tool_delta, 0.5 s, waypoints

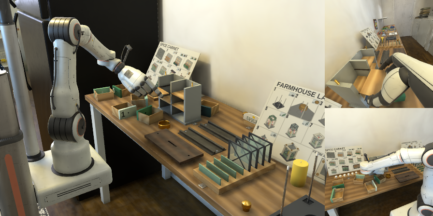R -51 559 1537, 62 72 31, 46 -1 -89, 71, tips 22 4 177, 21 129 179, 9 64 89, -14 61 79, -31 59 72. Base. Camera 694, -1 39 92, 100 2 0

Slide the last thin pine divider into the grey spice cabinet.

R503499502500501500485t500517500i501482500m500500500r500500500l501500500 B500500500
